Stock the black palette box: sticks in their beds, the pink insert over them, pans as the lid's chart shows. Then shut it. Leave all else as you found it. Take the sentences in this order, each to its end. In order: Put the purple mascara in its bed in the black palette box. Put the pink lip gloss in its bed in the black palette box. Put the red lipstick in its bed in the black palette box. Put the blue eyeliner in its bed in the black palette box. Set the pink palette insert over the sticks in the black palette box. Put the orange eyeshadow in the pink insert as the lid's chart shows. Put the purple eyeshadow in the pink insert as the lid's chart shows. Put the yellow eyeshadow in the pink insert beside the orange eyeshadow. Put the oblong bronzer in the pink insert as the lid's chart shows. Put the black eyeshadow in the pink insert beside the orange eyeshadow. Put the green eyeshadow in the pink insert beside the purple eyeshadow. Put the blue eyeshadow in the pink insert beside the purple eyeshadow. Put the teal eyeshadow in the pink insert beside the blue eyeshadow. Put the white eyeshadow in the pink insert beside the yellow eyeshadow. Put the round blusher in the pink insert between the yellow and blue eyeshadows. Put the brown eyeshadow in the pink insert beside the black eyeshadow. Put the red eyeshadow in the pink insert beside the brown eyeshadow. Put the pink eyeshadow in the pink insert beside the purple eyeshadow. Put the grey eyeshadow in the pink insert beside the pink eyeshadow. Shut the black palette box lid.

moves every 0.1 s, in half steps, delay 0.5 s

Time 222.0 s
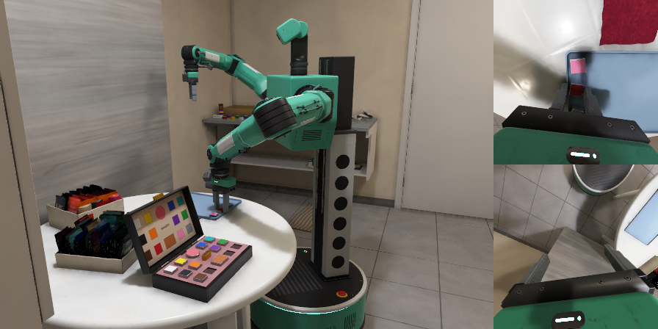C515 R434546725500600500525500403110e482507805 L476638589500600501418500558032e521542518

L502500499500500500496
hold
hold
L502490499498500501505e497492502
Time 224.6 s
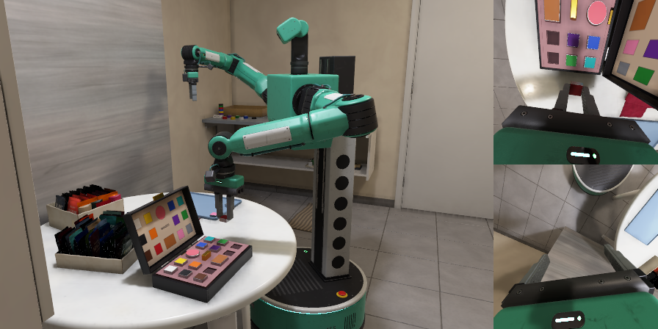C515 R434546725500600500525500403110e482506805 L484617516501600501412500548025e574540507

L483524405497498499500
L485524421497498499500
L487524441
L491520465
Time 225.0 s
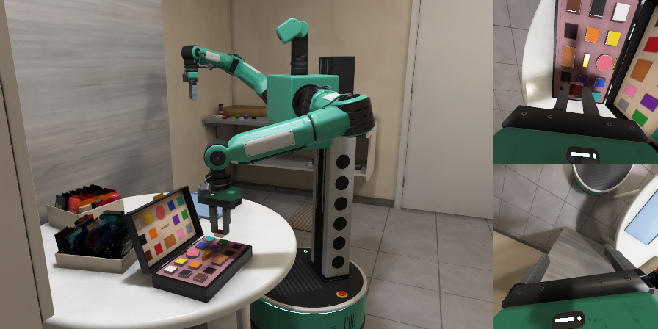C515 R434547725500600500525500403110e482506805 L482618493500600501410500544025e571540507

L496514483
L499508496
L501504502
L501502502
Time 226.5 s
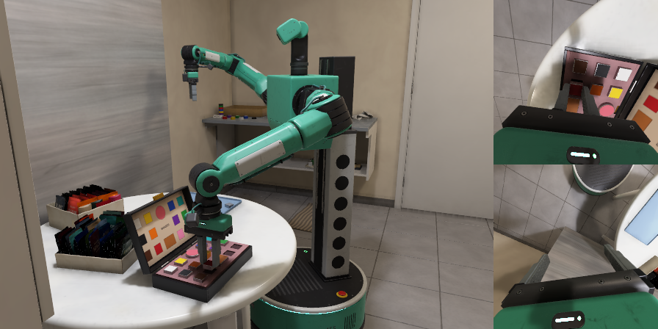C515 R434546725500600500525500403110e483506805 L478627469501600500409501543025e556540508

hold
L501506502
L501514502
L500514500
L500508500
L501504502
L501502502
hold
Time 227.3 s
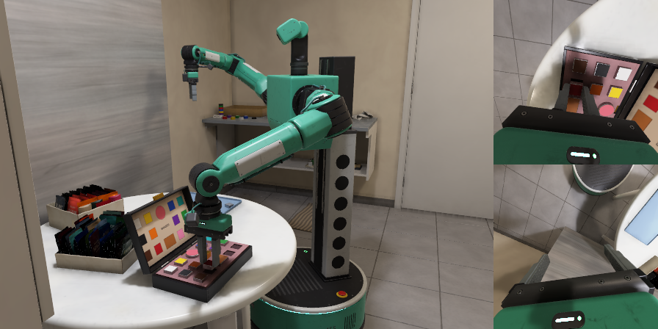C515 R434546725500600500525500403110e483506805 L478628470501600500409501542025e556540508

hold
hold
hold
hold
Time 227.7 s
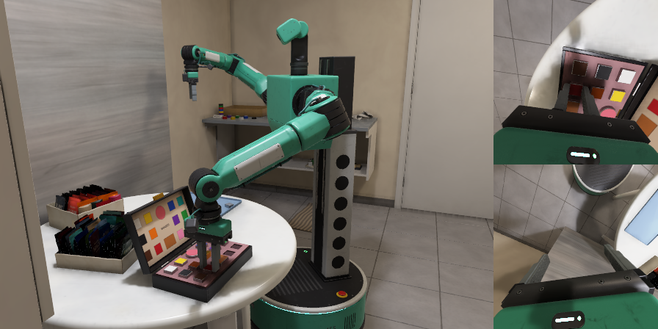C515 R434546725500600500525500403110e483506805 L477631470501600500410501543025e555541508

L503500501501500502510
L503500501501500502507
hold
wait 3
L501488502
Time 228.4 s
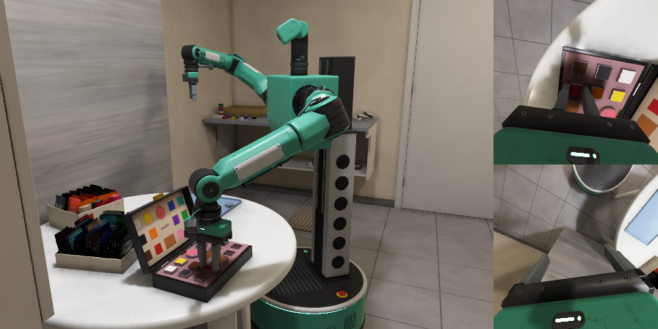C515 R434546725500600500525500403110e483506805 L477631470500600500410500543035e555541508

L502478503
L503466508
L506460520
L511460548
L517464578499498498504
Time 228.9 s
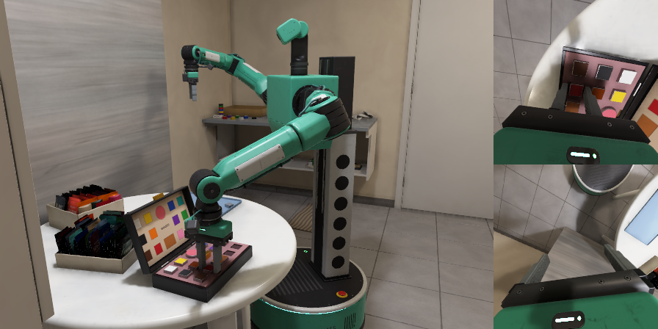C515 R434546725500600500525500403110e483506805 L478631469500600500410500543032e555541508

L516470598
L511478609500498500500
L508488615501496502500e523498501
L504494616502496499500e510494500
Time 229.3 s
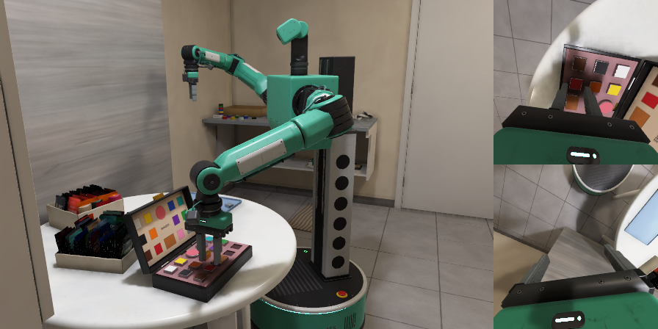C515 R434546725500600500525500403110e483506805 L478625471500600500410500543032e558540508

L500498616502496499500e493496500
L497504616502496499500e483496500
L494508615503496501500e471494500
L490510613501496502500e460490501
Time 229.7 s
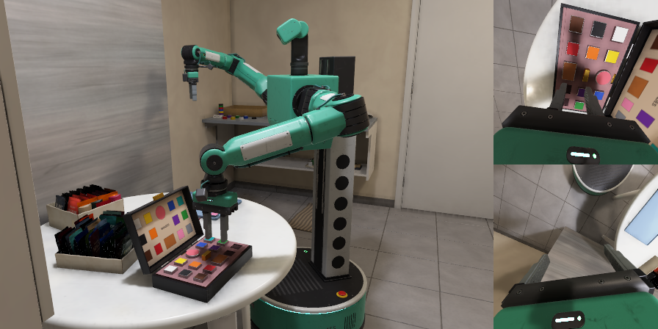C515 R434546725500600500525500403110e483506805 L481619491500600499409500541036e569540507

L487514613500496500500
L487516613
L486518614502496499500
L485518612
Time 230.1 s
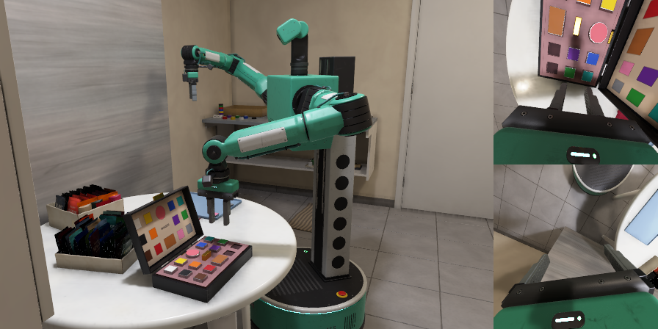C515 R434546725500600500525500403110e482506804 L480619516500600500408500539036e569539507

L483520611501496502500e412492516
L482522609e408494522
L486520597e412500526
L489516580e426502524
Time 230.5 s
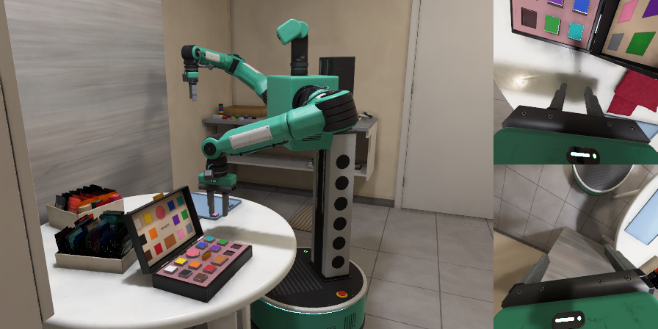C515 R434546725500600500525500403110e482506804 L477622540500600499407501536036e559537508

L492508556
L498506533
L500504517
L500500510
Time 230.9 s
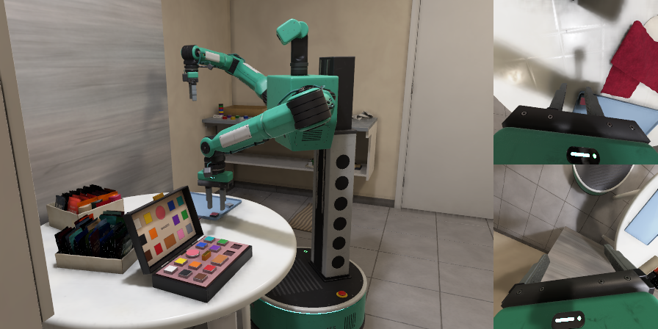C515 R434546725500600500525500403110e483506804 L473627564500600499406500533036e540536511

L501498504500498500500
hold
hold
hold
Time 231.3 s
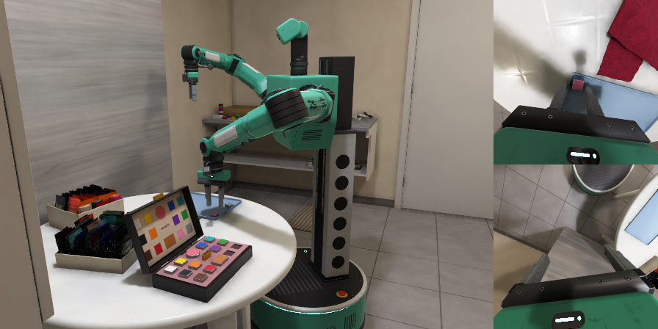C515 R434547725500600500525500403110e483506805 L471629577500600500406500533036e529536515

hold
hold
L502500499
hold
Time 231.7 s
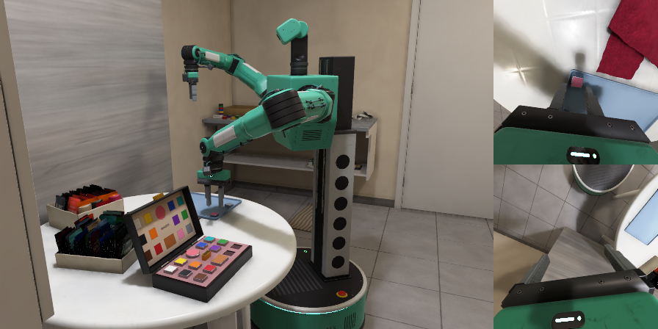C515 R434546725500600500525500403110e483506805 L471630579500600500405500533036e527536516

L502500499
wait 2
L499516498500502500500
L497532499
L497534499500502500500
L500526500
L503516501
L503506501
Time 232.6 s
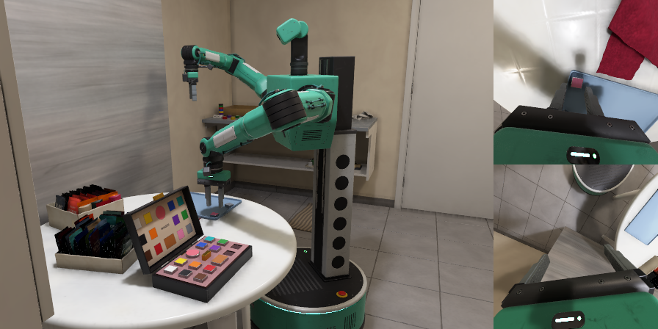C515 R434546725500600500525500403110e483506805 L471630578500600500405500533036e527536516

hold
hold
L500500500501500502496
hold
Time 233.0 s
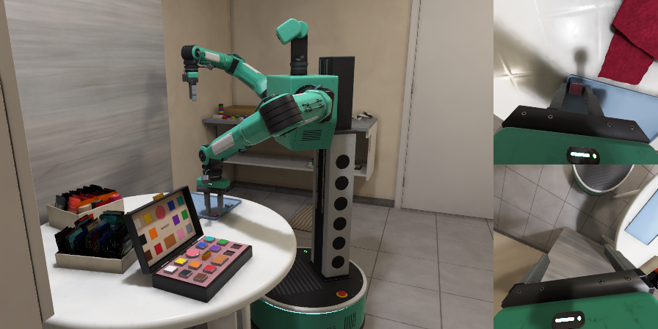C515 R434546725500600500525500403110e483506805 L471637578501600500406501534036e525540516

L503498501500500500496
hold
L501498502500500500496
hold
L502498499500500500496
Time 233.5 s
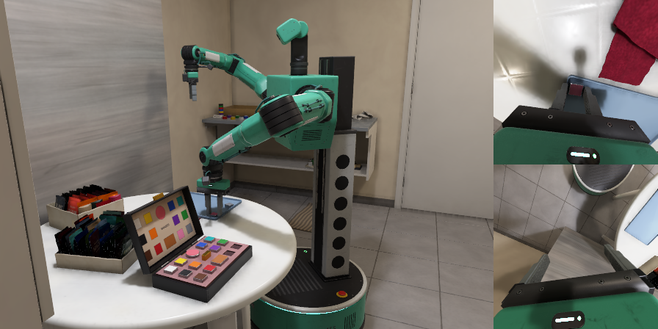C515 R434546725500600500525500403110e483506805 L470638578500600500406500534032e525540516

hold
L502498499500500500496
hold
L501500502500500500505
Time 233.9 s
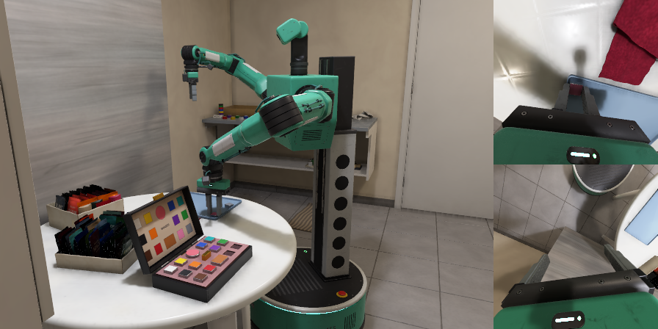C515 R434546725500600500525500403110e483506805 L470638578500600500406500534026e525540516

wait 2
L502490499e497488502
L503480498e503484498
Re496502498 L503472493
L506470484e522488490
L511470459
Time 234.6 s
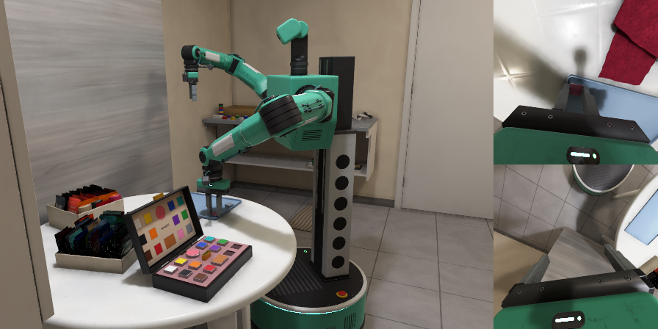C515 R434546725500600500525500403110e483506805 L470638578500600500406500534025e525540516

L514468432
L521472413500502500500
L523470402500504500500
L522472398500504500500
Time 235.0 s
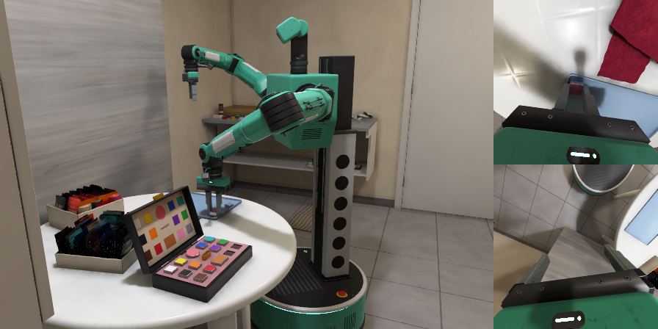C515 R434546725500600500525500403110e482506805 L470634578500600500406500534025e526538516

L521474396498504501500
L522478398498504501500
L524482397499504498500
L522486398499504498500
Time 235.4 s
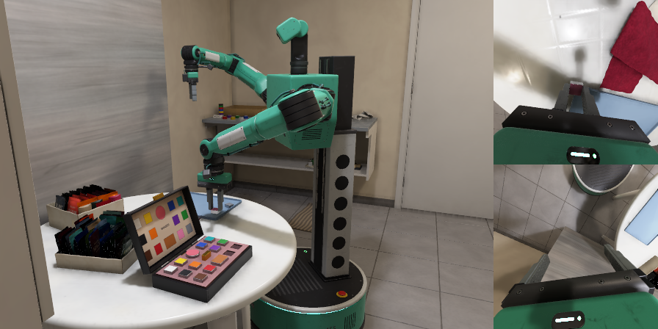C515 R434546725500600500525500403110e482506805 L473628564500600500406500535025e540536511

L521490396
L522496398498504501500
L524500397
L522504398500504500500
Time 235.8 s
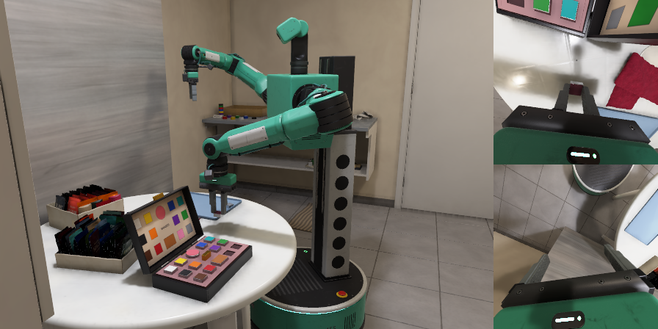C515 R434546725500600500525500403110e482506805 L478623542500600500407500538025e559538508

L522508400
L517512415497502499500
L514514435
L508514463
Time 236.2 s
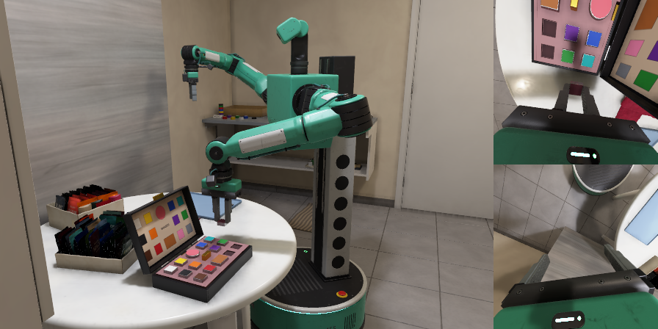C515 R434546725500600500525500403110e482506805 L483621519500600501409500540025e571540507

L506514484
L502510496
L502506499
hold
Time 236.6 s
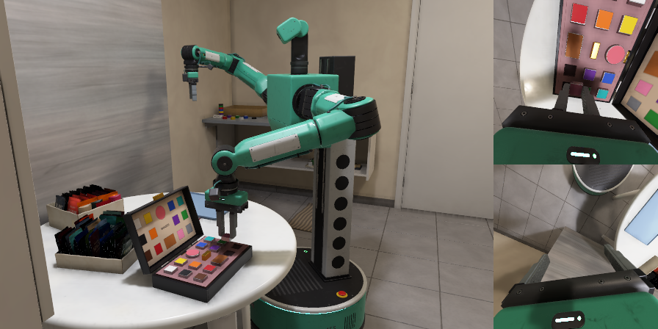C515 R434546725500600500525500403110e482506805 L487623498500600501409500542025e576542508

hold
hold
hold
hold
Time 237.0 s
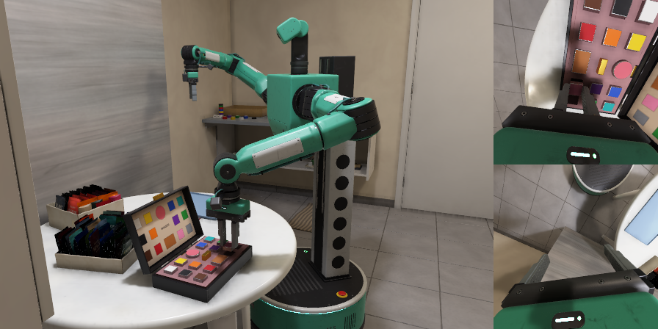C515 R434546725500600500525500403110e482506805 L488626492500600500409500542025e575542508

L501498504
hold
hold
L501496502
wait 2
L501498502
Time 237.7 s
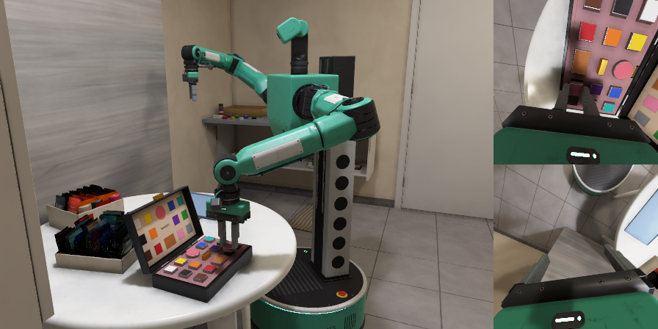C515 R434546725500600500525500403110e482506805 L488627493500600500409501542025e575542508

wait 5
L501508502
L501516502
L501514502
L501508502
L503506501
hold
L501502502
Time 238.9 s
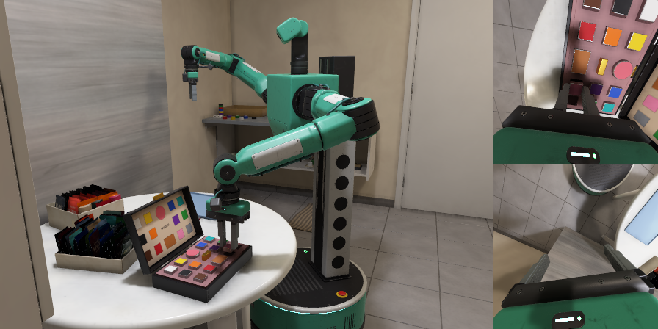C515 R434546725500600500525500403110e482506805 L488628493500600500409501542025e575542507

hold
hold
hold
hold
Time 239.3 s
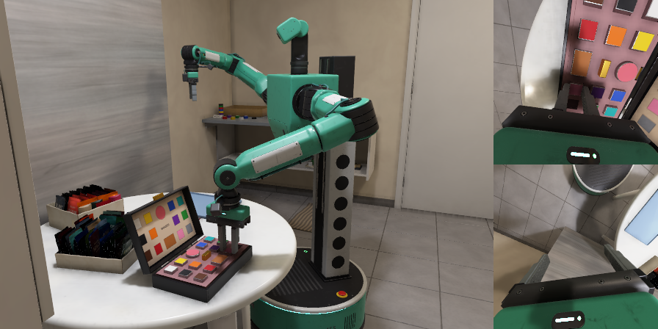C515 R434546725500600500525500403110e482506805 L488630493500600500409501542025e574542507

L501502502501500502510
L501502502501500502507
hold
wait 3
L501488502
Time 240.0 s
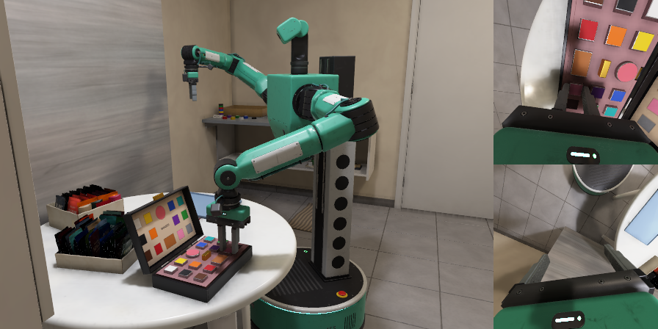C515 R434546725500600500525500403110e482506805 L488631493500600500409500542035e574542507

L501478502
L501470509
L502468521
L501474550500502500500
L498484579499504498504
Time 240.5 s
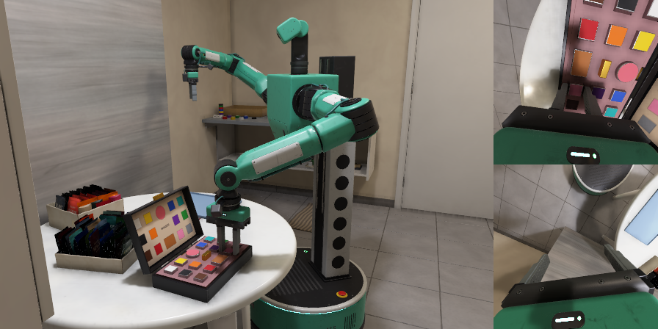C515 R434546725500600500525500403110e482506805 L488631493500600500409500542032e574543507

L497492599499506498500
L496496612500508500500
L497498616501510502500
L498500615500512500500
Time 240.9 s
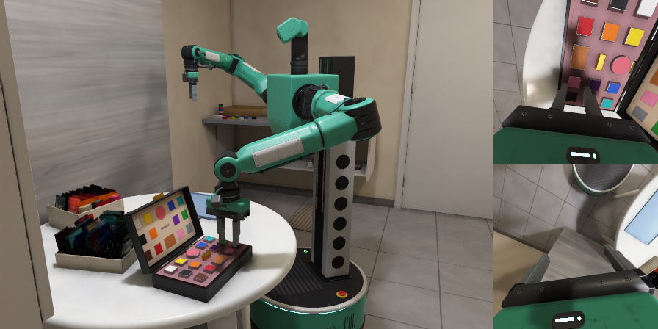C515 R434546725500600500525500403110e482506805 L488625496500600500409500542032e576542508

Re499498498 L498502615502512499500e457492498
L496502614502512499500e446490498
L496504614500512500500e441492499
L498506615500512500500e435494501
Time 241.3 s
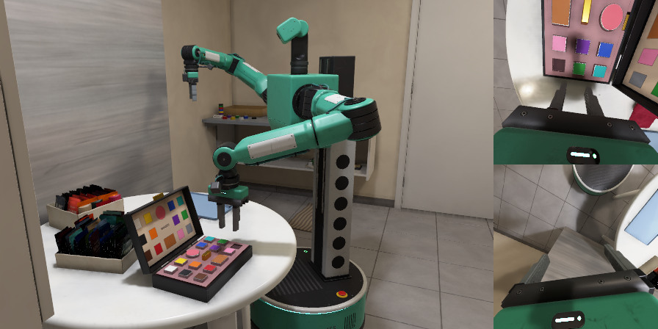C515 R434546725500600500525500403110e482506805 L487624518500600499412500547036e576542508

L497506616503512501500
L496506614503512501500
L496508612500512500500
L497510613500512500500e395502523
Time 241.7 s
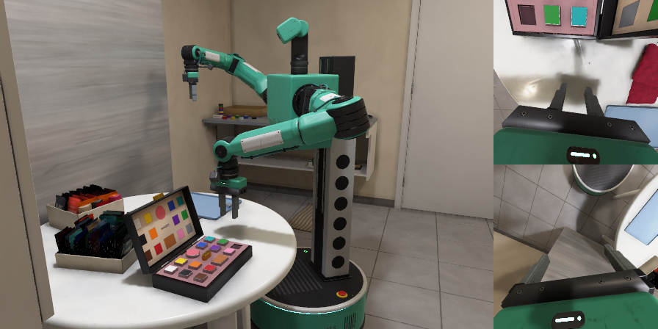C515 R434546725500600500525500403110e482506805 L486624543500600499416501555036e568541507

L497510613502512499500e389504529
L498510610503512501500e392508537
L499508598501508502500e402508540
L500508582
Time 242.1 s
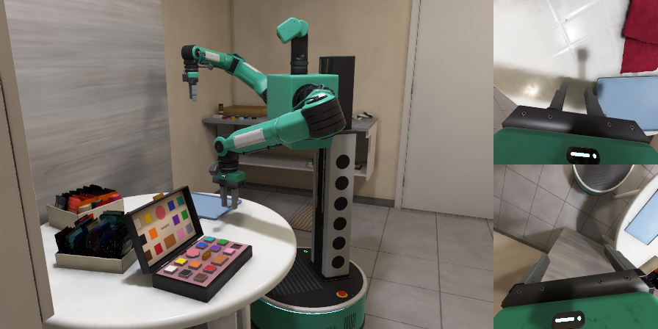C515 R434546725500600500525500403110e482506805 L485626567500600500422500562036e552541508

L499504556
L499502534
L501502519
L501500509
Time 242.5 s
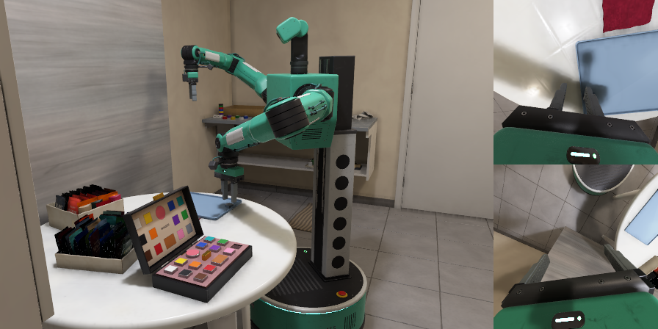C515 R434547725500600500525500403110e482505805 L484629591500600500428500569036e529542514

hold
hold
hold
hold
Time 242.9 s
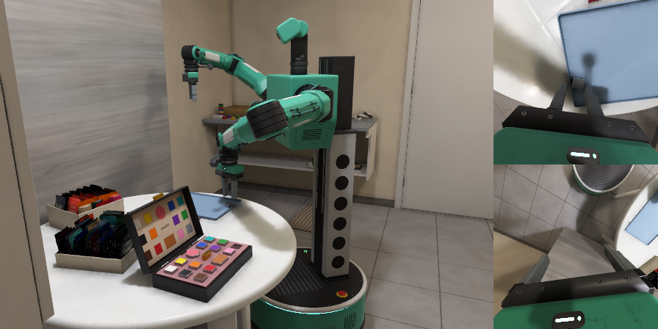C515 R434546725500600500525500403110e482506805 L483630603500600500428500569036e516544521

hold
hold
hold
L503500498
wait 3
L500518500500502500500
L497534499
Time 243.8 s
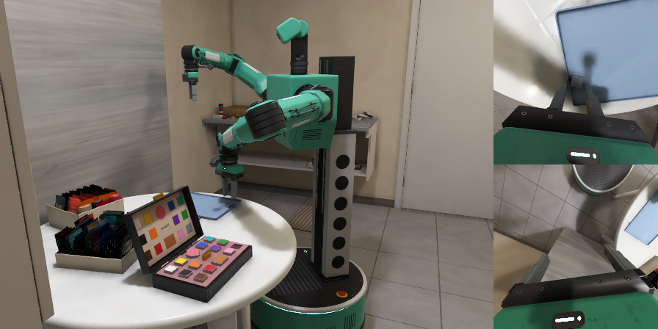C515 R434546725500600500525500403110e482506805 L483630603500600500428500569036e515544522

L499536498
L502526499
L503516501
hold
L502502499
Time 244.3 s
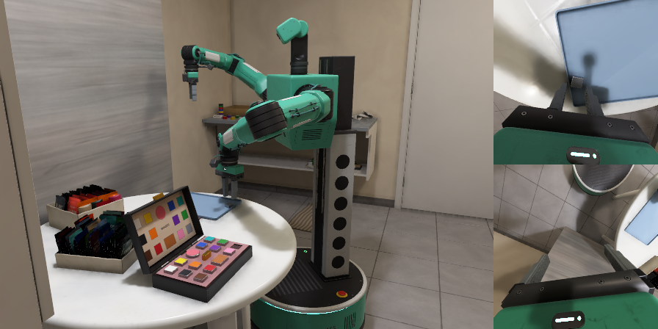C515 R434546725500600500525500403110e482506805 L483631603500600500428500570036e515545522

L502500499500500500496
hold
L500498500500500500496
hold
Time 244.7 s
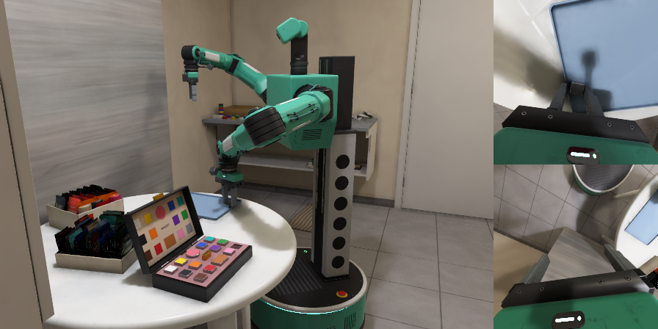C515 R434546725500600500525500403110e482506805 L483638603500600500428500570036e514549523

L502498499500500500496
hold
L503498501500500500496
hold
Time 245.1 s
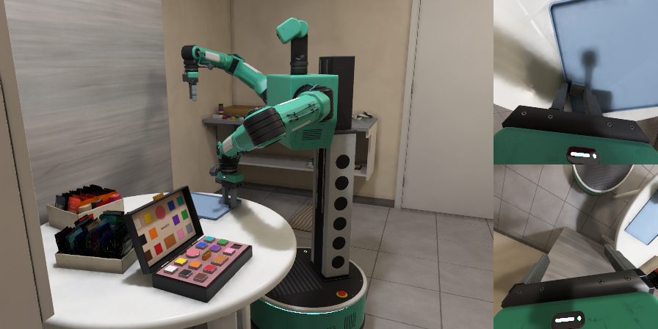C515 R434546725500600500525500403110e482506805 L483638603500600500428500570032e514549523

L502500499501500502496
L502500499
L503498501500500500500
L503498501500500500505
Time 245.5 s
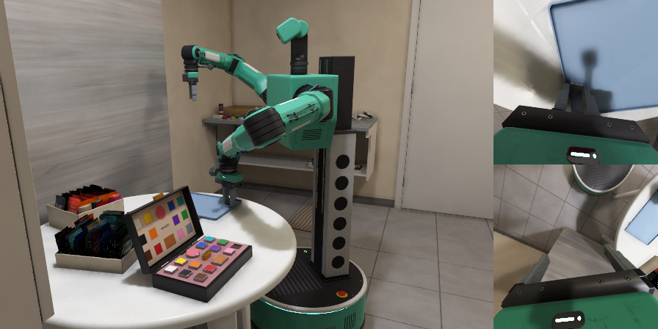C515 R434546725500600500525500403110e482506805 L483638603501600500428501570025e514549523

hold
L502498499500500500500
L500490500e493488505
L502482499
L502472496
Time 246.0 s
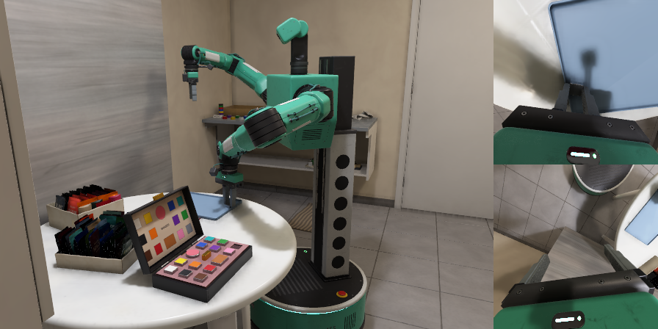C515 R434546725500600500525500403110e482506805 L483638603500600500428500570025e514549522

L503466486
L506466459
L509472431500498500500
L510476408500494500500
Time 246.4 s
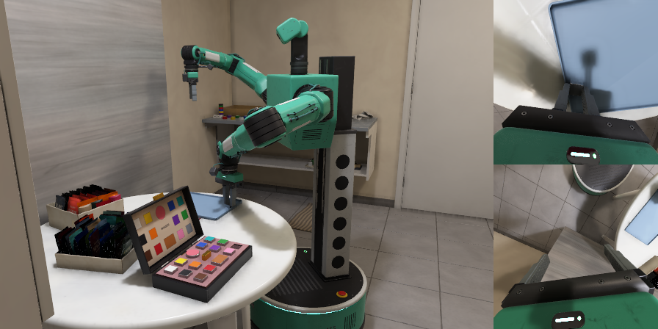C515 R434546725500600500525500403110e482506805 L483637603500600500428500570025e514548523

Re498496497 L511478396500490500500e606480459
L513478392500488500500e608484467
L513480392499488498500e605490472
Re496500498 L512482390497488499500
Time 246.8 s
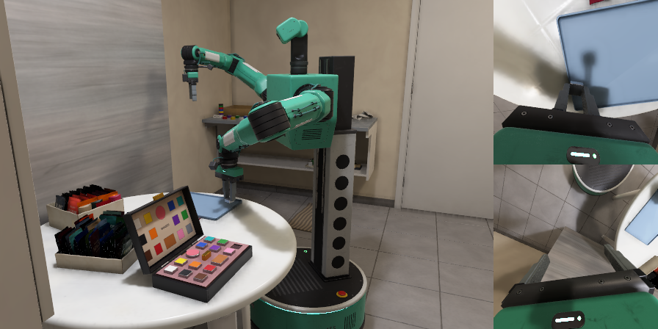C515 R434547725500600500525499403110e482506805 L483631599500600500429500570025e519544519

L512484390498486501500
L512486393500486500500
L512484393500488500500
L510486391497488499500
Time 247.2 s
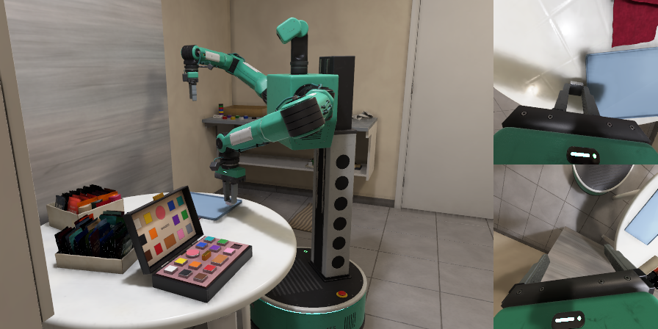C515 R434546725500600500525500403110e483506805 L486626577500600501424500565025e542540510

L510488391497486499500
L512488393498486501500
L512492393500488500500
L512498390500490500500
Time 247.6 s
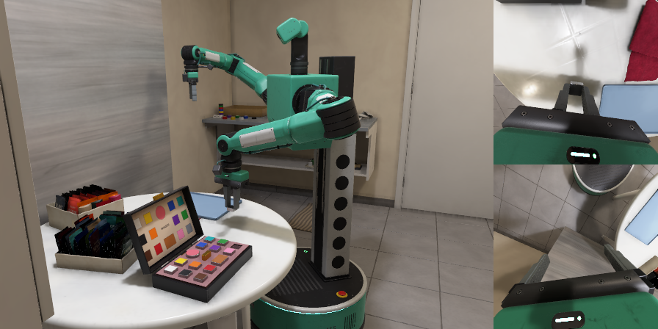C515 R434546725500600500525500403110e482506805 L488623554500600501418500557025e564541507

L510504394498490501500
L510514411498492501500
L507522435
L505524465
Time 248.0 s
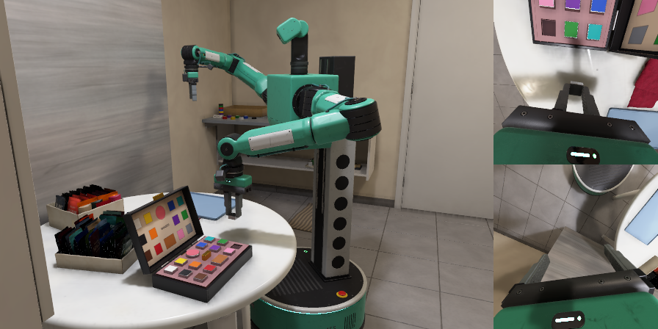C515 R434546725500600500525500403110e482506805 L490620530500600500413500549025e578542508

L504522488
L502514499
L501508502
hold
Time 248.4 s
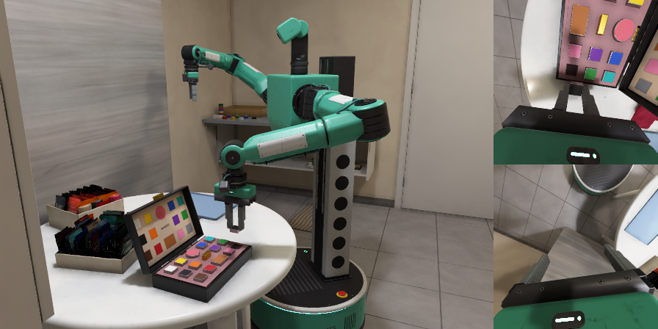C515 R434546725500600500525500403110e482506805 L493622507500600501410500543025e582543508

hold
hold
hold
hold
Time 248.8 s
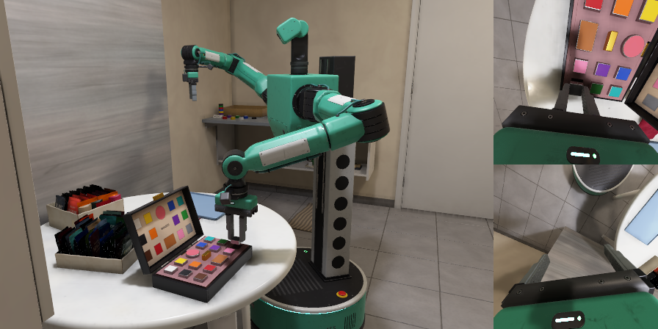C515 R434546725500600500525500403110e482506805 L493627502500600500409500542025e582544508

L499496503
hold
hold
hold
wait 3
